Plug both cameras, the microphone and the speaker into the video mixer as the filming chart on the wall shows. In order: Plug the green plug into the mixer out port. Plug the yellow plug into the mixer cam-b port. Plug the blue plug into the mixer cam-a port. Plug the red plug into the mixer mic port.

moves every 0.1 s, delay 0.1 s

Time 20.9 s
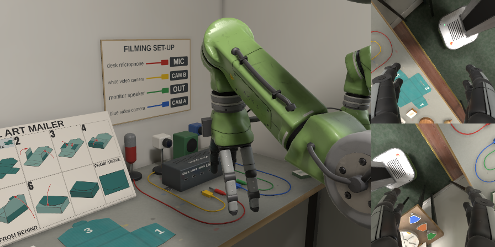C514 R601581468492599506484493598126t518426647i518574647m482574647r482426647e635550396 L522568407508599510514509401126t518574647i518426647m482426647r482574647e555537337

R501501499 B553500500
B547500500
B539500500
B531500500
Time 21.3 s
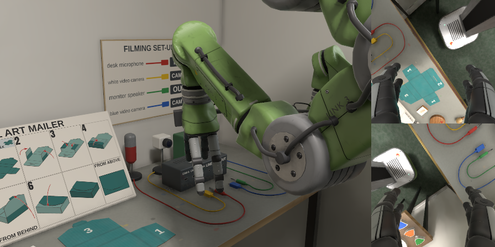C514 R588581487492600505484493598126t518426647i518574647m482574647r482426647e621550418 L509568427508599510514508401126t518574647i518426647m482426647r482574647e541537358

B522500500
B512500500
hold
hold
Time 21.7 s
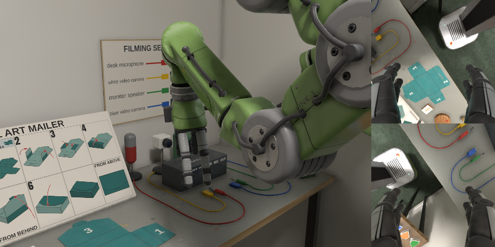C514 R585581492492600506484493598126t518426647i518574647m482574647r482426647e617550422 L506568432508599510514508401126t518574647i518426647m482426647r482574647e538537363

hold
hold
hold
hold
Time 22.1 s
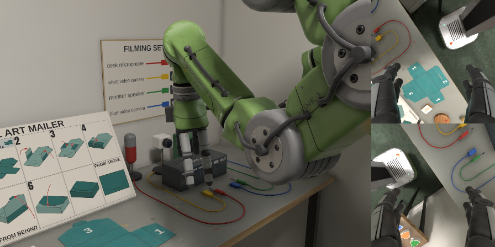C514 R585581492492599506484493598126t518426647i518574647m482574647r482426647e617550423 L506568431508599510514509401126t518574647i518426647m482426647r482574647e537537364

hold
hold
hold
R500509500501496496500t500503500i500498500m500498500r500502500
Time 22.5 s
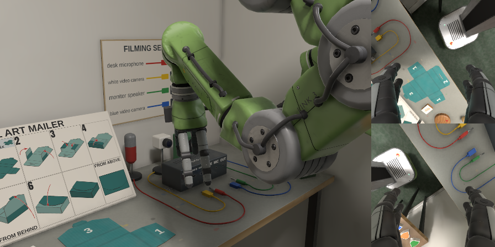C514 R585581492492599506484493598126t518426647i518574647m482574647r482426647e617550423 L506568431508599510514509401126t518574647i518426647m482426647r482574647e537537364

R499518502502492491500t500508500i500492500m500492500r500508500e499500501
R496526506504487486500t500512500i500488500m500488500r500512500e497501504
R494529510506483482500t500510500i500489500m500489500r500511500e495502506
R492532514508477476500t500508500i500489500m500489500r500511500
